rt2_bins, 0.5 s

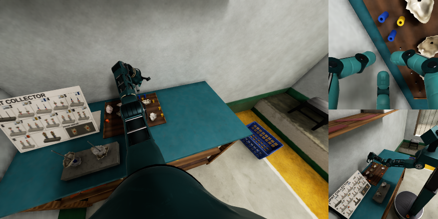R 761 130 137, 30 6 -95, -68 71 -17, 25, tips 0 -21 153, 18 10 152, -18 10 152. Base. Camera 107 -7 642, 64 -6 -77, -10 -100 0

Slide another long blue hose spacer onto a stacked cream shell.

0 128 128 95 128 128 128 211 128 128 128 128 128 128 128 128 128 128 128 128
